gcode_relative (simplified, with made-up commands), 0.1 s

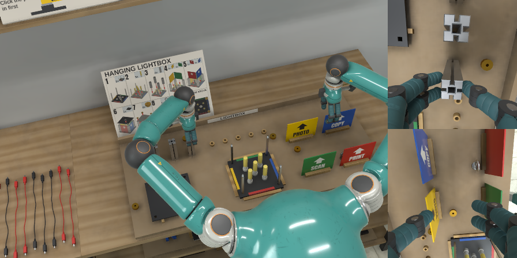R 459 -278 219, 0 0 -100, -100 3 0, 50, tips 0 -34 146, 12 33 147, -12 33 147. L 565 223 120, 0 0 -100, 100 1 0, 22, tips 0 19 145, 12 -20 146, -12 -20 147. Base. Camera -558 350 1549, 63 -8 -77, -22 -97 -8

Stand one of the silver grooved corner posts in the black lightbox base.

T1 G91 G1 X0.0 Y0.0 Z0.0 A0.0 B0.0 C0.0 S50.6
T2 G91 G1 X-3.0 Y-3.9 Z12.4 A0.0 B0.0 C0.0 S6.1
